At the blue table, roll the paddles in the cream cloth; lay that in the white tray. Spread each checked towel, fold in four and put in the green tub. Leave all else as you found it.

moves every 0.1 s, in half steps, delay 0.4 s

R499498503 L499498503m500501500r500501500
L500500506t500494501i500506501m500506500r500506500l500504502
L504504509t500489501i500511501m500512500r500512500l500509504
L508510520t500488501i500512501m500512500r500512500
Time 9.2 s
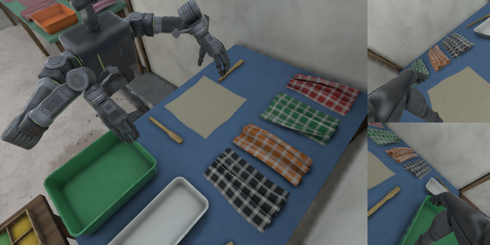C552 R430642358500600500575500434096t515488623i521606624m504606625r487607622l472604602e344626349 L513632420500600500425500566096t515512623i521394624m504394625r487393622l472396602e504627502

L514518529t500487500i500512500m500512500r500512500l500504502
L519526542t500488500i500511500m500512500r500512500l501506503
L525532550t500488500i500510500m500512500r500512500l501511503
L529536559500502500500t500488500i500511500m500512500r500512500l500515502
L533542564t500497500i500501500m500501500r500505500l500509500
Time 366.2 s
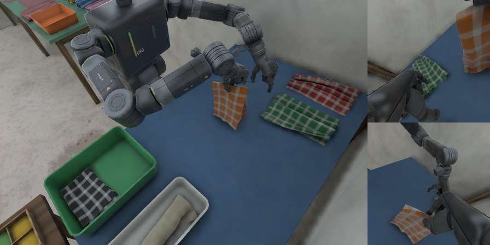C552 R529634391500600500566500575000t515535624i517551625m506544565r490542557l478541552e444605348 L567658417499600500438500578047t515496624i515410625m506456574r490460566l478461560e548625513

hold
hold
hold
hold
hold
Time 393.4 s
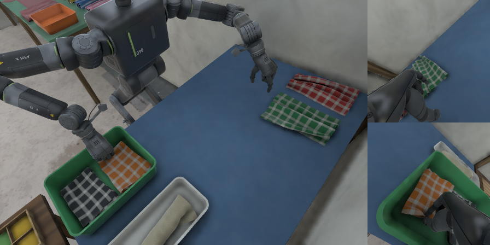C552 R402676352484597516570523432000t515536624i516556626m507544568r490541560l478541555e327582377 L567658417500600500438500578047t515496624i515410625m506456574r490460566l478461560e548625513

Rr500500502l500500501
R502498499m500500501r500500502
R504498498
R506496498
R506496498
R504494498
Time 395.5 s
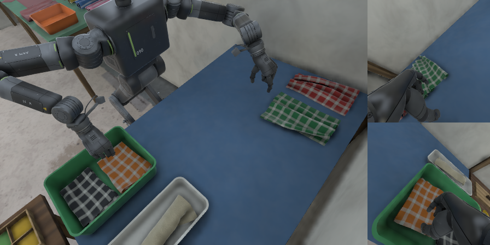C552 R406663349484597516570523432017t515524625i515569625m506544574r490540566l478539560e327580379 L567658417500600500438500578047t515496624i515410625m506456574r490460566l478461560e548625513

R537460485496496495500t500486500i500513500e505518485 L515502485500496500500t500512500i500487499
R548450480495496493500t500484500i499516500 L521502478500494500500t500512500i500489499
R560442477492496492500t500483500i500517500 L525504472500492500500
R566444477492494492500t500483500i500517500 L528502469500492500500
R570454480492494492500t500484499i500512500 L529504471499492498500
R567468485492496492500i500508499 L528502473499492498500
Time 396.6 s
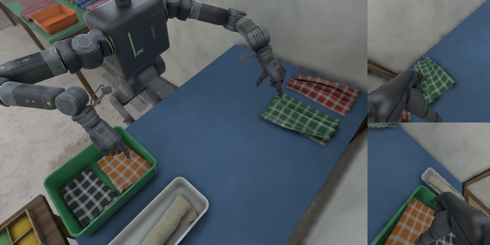C552 R427647341492599507575511434068t515490624i515602625m506544574r490540566l478539560e335589364 L575659407500600500431500573069t515510624i515396624m506456574r490460566l478461560e549626501

R579508530502500488500 L525504477
R582506535504500488500 L525504477499496498500
R581508538504500488500 L523504477499494498500
R578508537504502490500 L521504478
R574510539505502491500e577532462 L519504479500494500500
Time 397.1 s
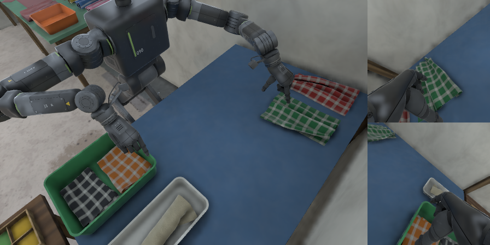C552 R444648344500600507575505434069t515489623i515604624m506544574r490540566l478539560e348596351 L581660401499600501428499569069t515510624i515396624m506456574r490460566l478461560e549626494

R573510541506500493500 L519504479
R572510544506500493500 L520508481500494500500
R574512547506500493500 L520512481
R578516552506500493500 L520514481499494498500
R579518554506500493500 L519512479497494499500
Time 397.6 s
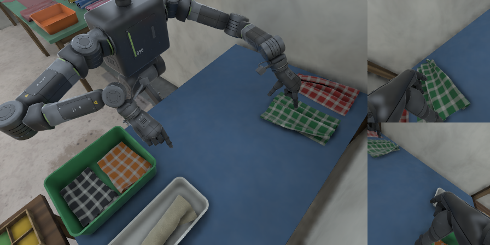C552 R464651353509599511575501434069t515489623i515604624m506544574r490540566l478539560e367605340 L586662395500600501425499566069t515510624i515396624m506456574r490460566l478461560e548625486

R574518554506500493500 L520514481
R567514548506500493500 L517512482500496500500
R557512544505500496500e571524503 L514510486500496500500
R542508533503500497500e554514504 L509508490499496498500
R526504522501500497500 L506504493
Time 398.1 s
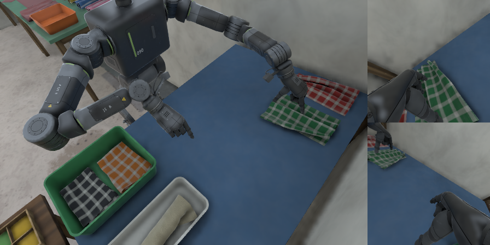C552 R483655364514598516575500434069t515489623i515604624m506544574r490540566l478539560e389615337 L591665389500600500422500563069t515510624i515396624m506456574r490460566l478461560e546625479

R514502512501500497500 L501502497
L500498500
hold
hold
hold
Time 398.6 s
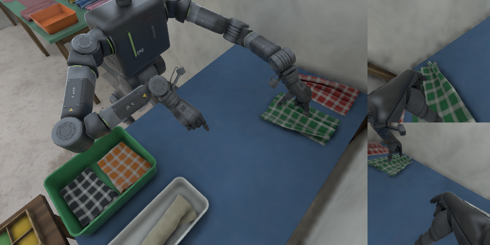C552 R495657373517597519575500434069t515489623i515604624m506544574r490540566l478539560e401619337 L594668386500600500421500561069t515510624i515396624m506456574r490460566l478461560e545625475

hold
R496498502 L500498504
hold
R496496502
hold
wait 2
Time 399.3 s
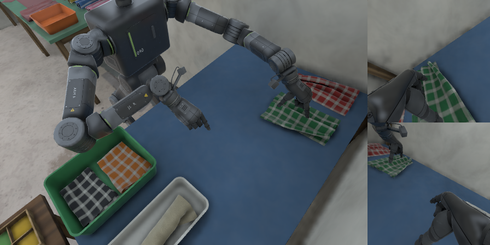C552 R495658373517597519575500434069t515489623i515604624m506544574r490540566l478539560e401619337 L594668386500600500421500561069t515510624i515396624m506456574r490460566l478461560e545625475

L498506501
L498516501500502500500
L498530501500504500500
L497536499500506500500
L497538499500506500500
L497534499
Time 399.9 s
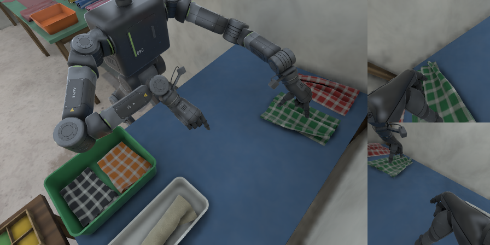C552 R495657373517597519575500434069t515489623i515604624m506544574r490540566l478539560e401619337 L594669386500600500421500561069t515510624i515396624m506456574r490460566l478461560e545626475

L498526501
L498520501
L499512503
L499508503
L499502503
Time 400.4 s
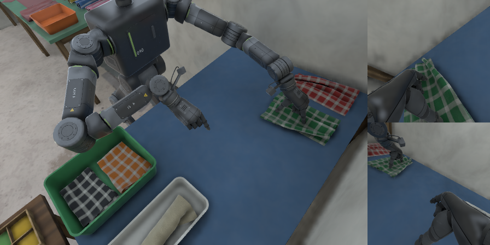C552 R495657373517597519575500434069t515489623i515604624m506544574r490540566l478539560e401619337 L594678386500600500423500564069t515510624i515396624m506456574r490460566l478461560e543629474

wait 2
L495502504
L490502508
L483502516e506504526
L477502523
L469502530
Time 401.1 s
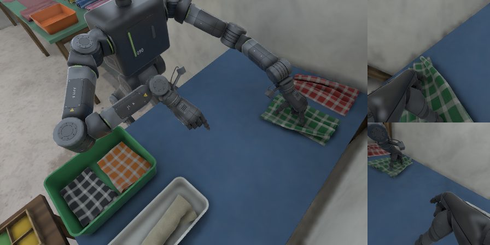C552 R495657373517597519575500434069t515489623i515604624m506544574r490540566l478539560e401619337 L594680386500600500423500564069t515511624i515396624m506456574r490460566l478461560e543630474

L463502535
L458502539
L454502541
L453502543i500501501
L451502544
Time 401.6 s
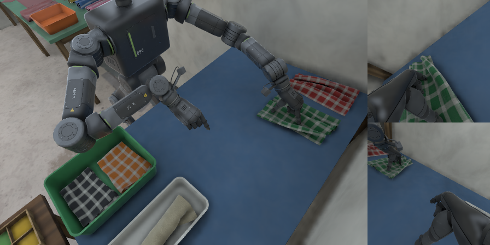C552 R495657373517597519575500434069t515489623i515604624m506544574r490540566l478539560e401619337 L589680390500600500423500564070t515510624i515395624m506456574r490460566l478461560e544632482

L449502545
L449502545
L451502544e499502550
L454502541t499500500
L454502541
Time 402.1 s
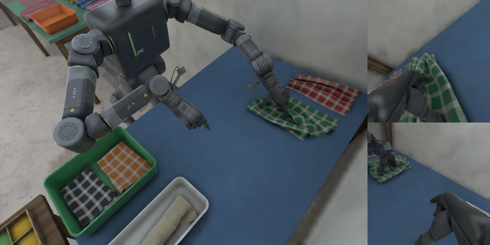C552 R495657373517597519575500434069t515489623i515604624m506544574r490540566l478539560e401619337 L579680400500600500423500564069t515510624i515397625m506456574r490460566l478461560e545635495

L454502541
L453502543
L452502546t501500500
L450502547i500498500
L450502547
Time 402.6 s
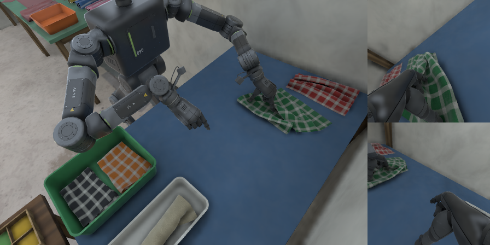C552 R495657373517597519575500434069t515489623i515604624m506544574r490540566l478539560e401619337 L568680409500600500423501564069t514510624i515397625m506456574r490460566l478461560e544636506

L450502547
L451502544
L455502542t501501499e493490540
L458502541
L463502537
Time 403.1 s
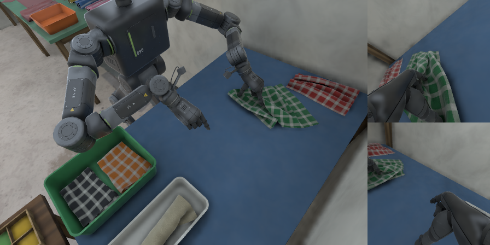C552 R495657373517597519575500434069t515489623i515604624m506544574r490540566l478539560e401619337 L557680420500600500423500564069t515510624i515396624m506456574r490460566l478461560e542636516

L470502532
L477500533t501499500i500501501
L485500537t501498501
L493502540t500497501i500502501
L500502541t500497501
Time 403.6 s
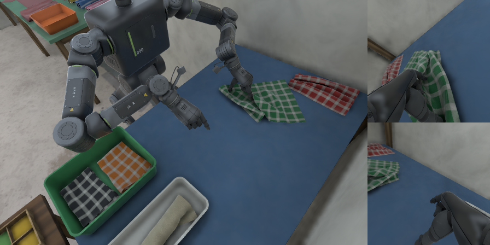C552 R495657373517597519575500434069t515489623i515604624m506544574r490540566l478539560e401619337 L548680429500600500423500564070t515510623i515395624m506456574r490460566l478461560e541634524

L502502536t499497500
L503502529
Lt498499500
Lt498500500
L499502503t498500500
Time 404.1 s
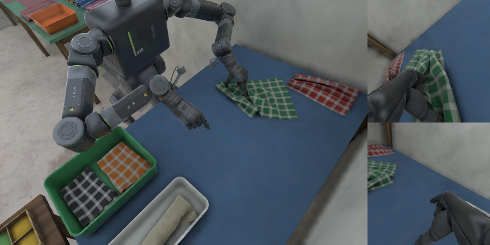C552 R495657373517597519575500434069t515489623i515604624m506544574r490540566l478539560e401619337 L546680438500600500423500564066t517507624i515396624m506456574r490460566l478461560e539630533

Lt498499500i500501500
Lt498499500
hold
Lt498500500
hold
hold
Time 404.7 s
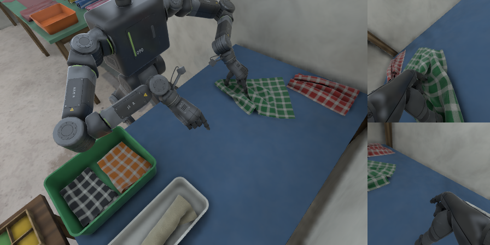C552 R495657373517597519575500434069t515489623i515604624m506544574r490540566l478539560e401619337 L546680440500600500423500564065t516506624i515396624m506456574r490460566l478461560e539629535

hold
Li500502500
Li500503501
Li500504501
Li500505501
Li500505501
Li500505501
Li500505502
Li500506502
Lt500499500i500507501
Li500506501
hold
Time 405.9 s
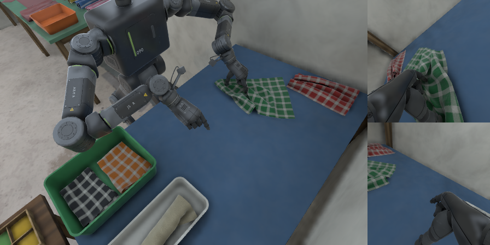C552 R495657373517597519575500434069t515489623i515604624m506544574r490540566l478539560e401619337 L546680440500600500423500564063t515507623i515401625m506456574r490460566l478461560e539629535

L499504503
Lt501500500
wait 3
Li501503501
hold
Lt501500500
hold
Li500502500
Li500501500
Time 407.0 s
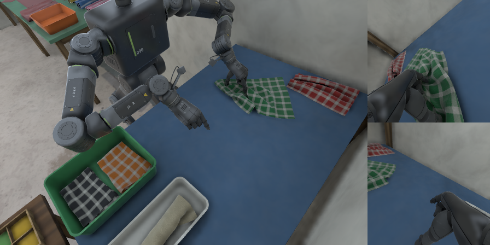C552 R495657373517597519575500434069t515489623i515604624m506544574r490540566l478539560e401619337 L546680440501600499423501564061t516506623i515404626m506456574r490460566l478461560e539628535

hold
Li500501500
hold
Li500501500
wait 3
Li500502501
hold
hold
Lt500502500
Lt499504500
Lt499504500i501500500
Lt500503499i501499499
Li500498499
Lt500501499i500498499
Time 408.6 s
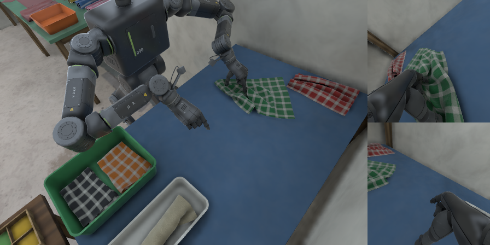C552 R495657373517597519575500434069t515489623i515604624m506544574r490540566l478539560e401619337 L546680440501600499423501564062t516507623i515404627m506456574r490460566l478461560e539628535

Lt500499500i500499500
Lt500500501
Li500501500
Li500502500
Li500502501
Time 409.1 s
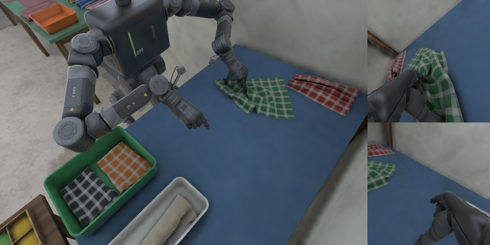C552 R495657373517597519575500434069t515489623i515604624m506544574r490540566l478539560e401619337 L546680440501600499423501564066t515510623i515402625m506456574r490460566l478461560e539628535

Li500503501
hold
hold
Lt500499500
Li501503501
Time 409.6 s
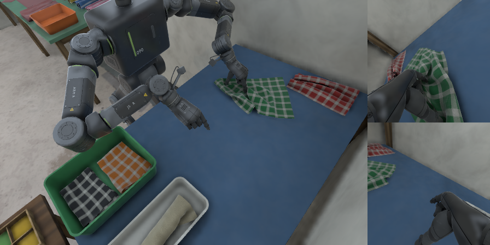C552 R495657373517597519575500434069t515489623i515604624m506544574r490540566l478539560e401619337 L546680440501600499423501564066t515511623i515403626m506456574r490460566l478461560e539628535

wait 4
Lt500499500
Li500502500
Lt500498500
hold
Lt500498500
Lt501497501
Li500503501
hold
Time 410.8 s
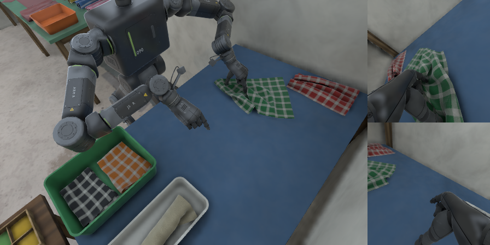C552 R495657373517597519575500434069t515489623i515604624m506544574r490540566l478539560e401619337 L546680440501600499423501564064t515508624i515403626m506456574r490460566l478461560e539628535

Lt501498500i500504501
hold
hold
hold
hold
Li500503500
hold
hold
hold
Li501503501
Li501504501
hold
Lt499500500i500505501
hold
hold
Li501505501
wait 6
R501500502t500507501i500496501 L499496503
R503500503t500512501i500491501 L499486503t500499500i500504501
R509500505502500499500t500514501i500487501 L500470500501502502500t500501501
R511500506t500508500 L500458500t500503500i499494499
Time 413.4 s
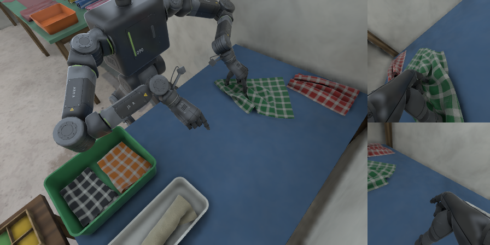C552 R495657373517597519575500434069t515489623i515604624m506544574r490540566l478539560e401619337 L546680440501600499423501564061t515507623i516405626m506456574r490460566l478461560e539628535

R512500508i500496500m500500499r500500499l500500499 L502452499500502500500t500503500i499489498
R515502509501500497500i500501500m499500500r500499500 L504456498i500489498
R518502512t500501500i500501500r500499500 L511464495500504500500t500501500i500494498
R525502518503502497500t500505500i500496500m500500499r500500499 L519470494500510500500
R531502524504504498500t500501500i500500499m501500500r500501500l501500501 L537472489500516500500
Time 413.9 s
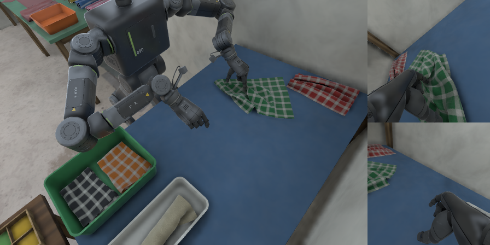C552 R497658374518596520575500434047t515504625i515590626m506544574r490540566l478539560e403620338 L546673440500600500424500565065t515509624i515402626m506456574r490460566l478461560e540626535

R538502530503506497500i500501500 L552474485500522500500i500496499
R546502533503506497500t500505500i500496500m500500499r500500499l500500499 L565474480500528500500
R548504537503506497500t500500499i500498500m500500501r500500501l500500499 L573476477500532500500
R550504538503508497500t500502500i500496500m499500500r500500499e565512521 L576478475500534500500
R548506538503508497500t500497500i500501500m500500501r500500501l500500501 L574482476500534500500
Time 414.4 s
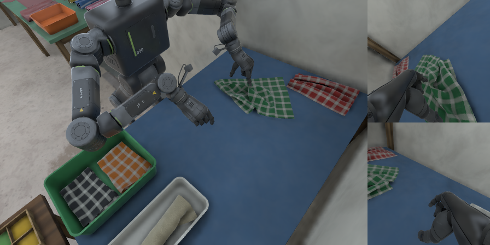C552 R504658379520596522573500432045t515506625i515590625m507544574r490540566l479539560e411623340 L553666438500600500430500572067t515510624i515400625m506456574r490460566l478461560e542622535

R548504537503508497500 L568486476499532498500e515492474
R545504536503508497500 L563490478499530498500
R544506534503508497500 L553496480499530498500
R542508533503508497500 L545500484499528498500
R541508531501510497500 L541502483499526498500
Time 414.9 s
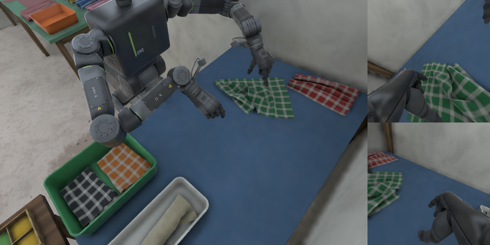C552 R516660388523594523569500428043t515507624i515587626m506544574r490540566l478539560e426627345 L571662432499600500452499588069t515510624i515396624m506456574r490460566l478461560e545619530

R540508533501510497500 L541506483499526498500
R540510533501510497500e547506535 L539508484500526500500
R540512533501510497500 L537510485500526500500
R538512530501510497500 L534510484500524500500
R536514529501510497500 L531514485499524498500
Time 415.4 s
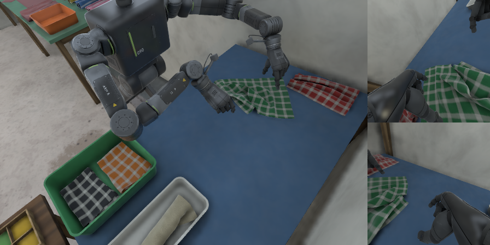C552 R528662396527594523564500423044t515506624i515587626m506544574r490540566l478539560e439630353 L583662428500600500474500597069t515510624i515396624m506456574r490460566l478461560e547620522

R532514526501510497500 L529512486499522498500
R530514525501508497500 L525514487499518498500
R526514522499508498500 L521516487500516500500
R524518521500506500500 L519518488502514499500
R523518519500506500500e525502529 L517520489502514499500
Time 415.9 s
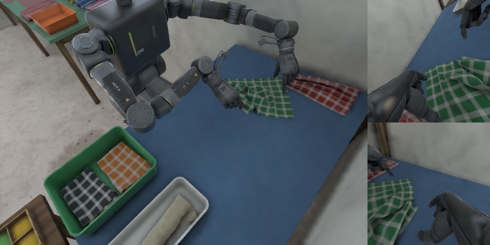C552 R539666403531593521556500417044t515506624i515587626m506544574r490540566l478539560e449632362 L593666424500600500496500600069t515510624i515396624m506456574r490460566l478461560e549622511

R519520516500506500500e521502526 L515522489499512498500
R516516513 L511518491499508498500
R508512510499504498500 L506512493500506500500
R504504505 L503504497
hold
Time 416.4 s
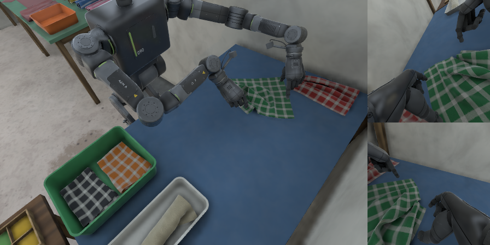C552 R544671407532593520552500415044t515506624i515587626m506544574r490540566l478539560e455634369 L598671421500600500507500600069t515510624i515396624m506456574r490460566l478461560e550624501

hold
hold
hold
hold
hold
hold
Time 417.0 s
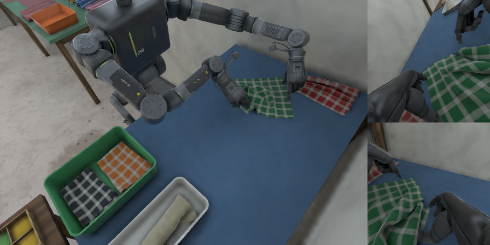C552 R546672409533593519551500414044t515506624i515587626m506544574r490540566l478539560e456635371 L599673420499600500510500600069t515510624i515396624m506456574r490460566l478461560e550624498

R496500500t500505500i500495500 L496498500
R497502499502500499500t500511500i500490500 L496500500
R497506497t500511500i500489500 L496504500
R496510495503500497500t500499500i500499500 L496506500
R496514495502500495500t500504499i500495499m500500498r500500498l501500499 L496510500
R496514495502500495500t500499500i500497500m499500500r500500499l501500500 L496510500
R496514495502500495500t500504500i500496500m500500501 L496512500
R496514495502500495500t500501500i500499500m500500501r500500501 L496510500499500498500
R497512497502500495500t500506499i500495499m500500499r500500499l500500499 L494510500
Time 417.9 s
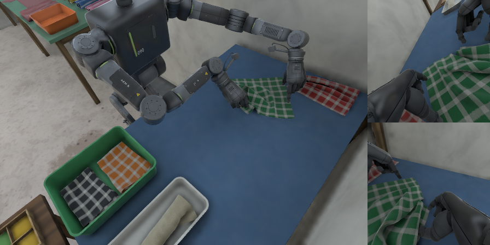C552 R546674408534592520551500414032t515514625i515578626m506544574r490540566l478539560e454636371 L599674420499600500510500600069t515510624i515396624m506456574r490460566l478461560e549625498

R498510496503500497500t500502500i500499500m500500501r500500501l500500501 L494508500
R504508500503500497500t500501500i500498500m500500501r500500501l500500501 L496508502
R510506504t500505500i500494500m500500498r500500498l500500499 L496506500
R514502512501500497500t500501500i500499500m500501500r500500499l500500499 L496504500
R514502512i500503500m500500501r500500501 L496502500
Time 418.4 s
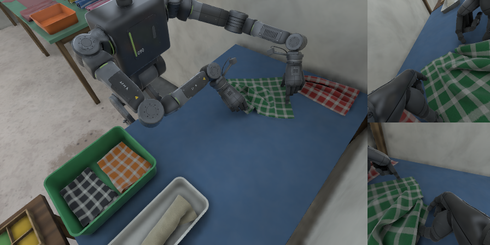C552 R546678407537590522551500414023t515520624i515572625m506543573r490540565l479539559e452639370 L598678420500600500510500600069t515510624i515396624m506456574r490460566l478461560e549626498

R508504508501500497500i500504500r500500501l500500501 L496504500
R501506502 L497504499
hold
Rt500498501 L498502501
Rt499497501i499501500
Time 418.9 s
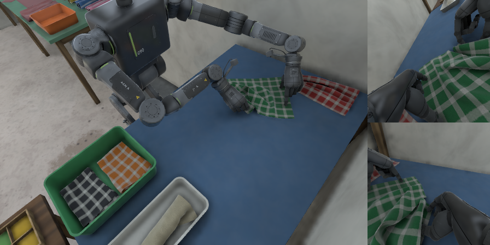C552 R549680409539589523551500414021t515522624i515572625m506543574r490540566l479539559e453640373 L598680420500600500510500600069t515510624i515396624m506456574r490460566l478461560e548627498

hold
R498506501i499502501
Rt499496501
hold
R497506497 Lt501499500
R495506493e500494494
R490506487499500503500t499495500 L498502501500498500500
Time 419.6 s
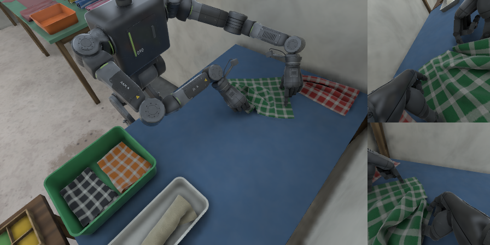C552 R549679409540589523551500414021t515522624i515572626m506543575r490540566l478539560e453640373 L597680420500600500510500600070t515511623i515396624m506456574r490460566l478461560e548627498

R484506476t498495500 L496502500500494500500
R477506466499500503500i499504500 L496502500500492500500
R472506459499500503500t497499500 L496502500498492501500i499501500
R470506454497500503500 L496502500500492500500
R469506450498498505500t497502500 L494502500500490500500
R467506447498498505500e468492464 L494502500500488500500
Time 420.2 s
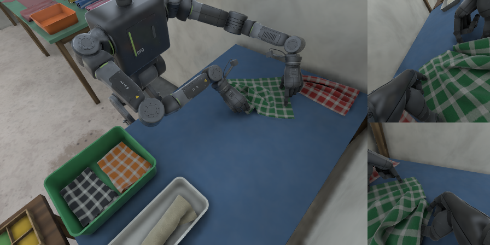C552 R548680407539589523551500414025t516517625i515572626m506543575r490540566l478539560e451639369 L598680420500600500507500600070t515511623i515396624m506456574r490460566l478461560e548627499

R469506446t498505499i500496499m500500499e468490464 L496502500500488500500t502498500
R470506448497500503500t499509498i501491498m500500497r500500497l501500498 L496502500500488500500t502497500
R473506451497500503500i501492499 L496502500500488500500t502497500
R476504452497500503500t498507499m500500497r500500497l501500497 L494500500500486500500t502496501
R478504453497500503500t498502500i500500501m500500497r500500497 L494500500498486501500
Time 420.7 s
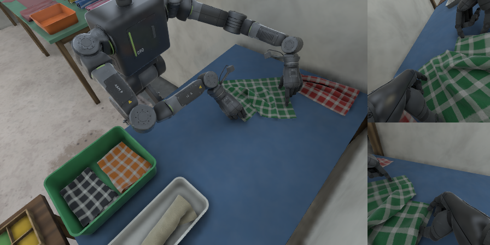C552 R541679396537590522552500415026t516517625i515574626m506543575r490540566l478539560e443638361 L597680420500600500500500600070t514511623i515396624m506456574r490460566l478461560e548628501

R480504452498498505500m500500497l500500498 L494502500498484501500t501497501i501500500
R483504449i499502501r500501498l500501498 L493502499499482503500e500496515
R483504444497498503500r500501500l500501499 L490502498501480502500
R484504441497500503500m500500501l500500501e477482475 L490502496499478503500
R486504439497500503500m500500502r500500502 L490502496499476503500t502499500
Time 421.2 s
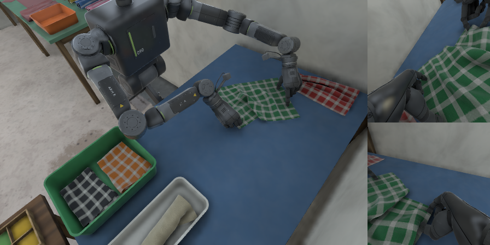C552 R536680385535591521552500415014t518525624i516565624m506543570r490540562l479539556e437636355 L597680420500600499489501599067t516508623i515396624m506456574r490460566l478461560e548628504

R487504438498500505500m500500503l500500502 L490502498499476503500
R489504442498498505500t498500501r500500502 L490502498499476503500
R489504442 L490502498499476503500i499500500
R490504446499498503500m500500501l500500501 L490502496499478503500
R491506447r500500501 L490502496497480503500
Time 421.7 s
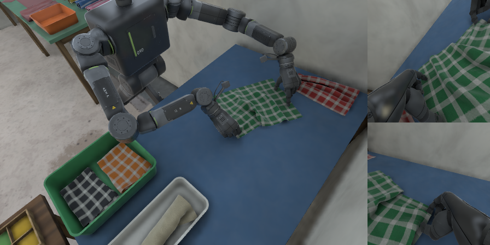C552 R533680372533592520554500416014t517525624i516564625m506543570r490541562l479540556e431633350 L595680419498600499472500596066t515507623i516396624m506456574r490460566l478461560e548628507

R492506456497500503500t497502499 L490502498497482503500
R493506462497500503500m500501501 L493502499499484503500
R494506470 L493502499500486500500
R493506477 L495502498500490500500
R494506485l501499501 L495502498
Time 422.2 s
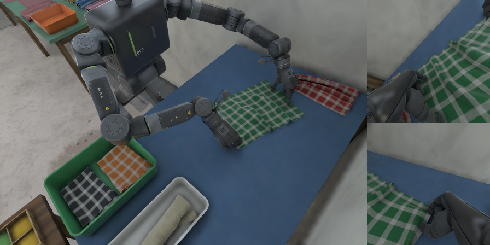C552 R532680360530593520555500416016t518523625i516565625m506543572r491541564l478540558e427630347 L593680418496600498455500589066t516507623i515396624m506456574r490460566l478461560e547628509

hold
hold
Li501501500
hold
hold
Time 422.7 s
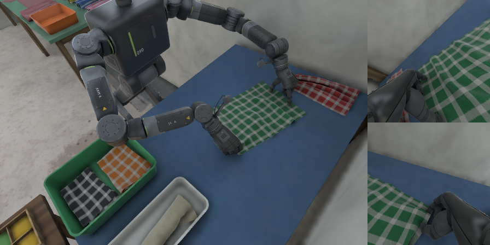C552 R531680355529594519555500417016t517524624i516565625m506544573r491541564l479539559e426629346 L593680418496600497448500586066t516507623i515396624m506456574r490460566l478461560e547628509

hold
Li500503501
Li500504501
Li500506501
Li500506502
Li500506502
Li500506502
Li500506501
Li501506501
Lt499500500
